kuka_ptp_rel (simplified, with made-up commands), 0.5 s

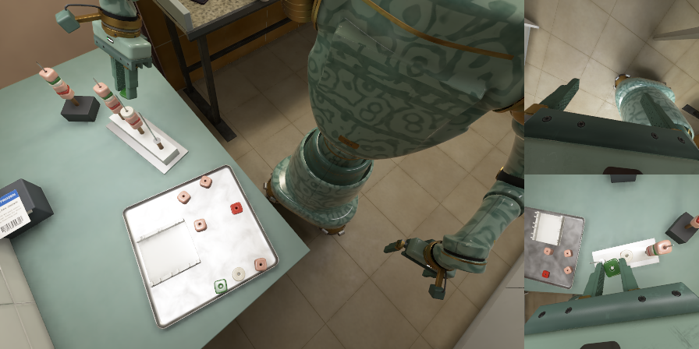R joints 74 104 -58 123 108 -79 -129, 426 -482 977, 43 -4 -90, -9 -100 0, 27. L joints -9 34 -4 125 71 -120 62, 305 323 674, 0 0 -100, 0 -100 0, 110. Torso joints 246. Base. Camera 606 -28 1413, -37 -19 -91, -54 84 5

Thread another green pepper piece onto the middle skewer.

R: PTP_REL {A1 -0.93, A2 -1.14, A3 -1.94, A4 -7.25, A5 -0.15, A6 3.35, A7 -7.79}
R: GRIP(21.2)
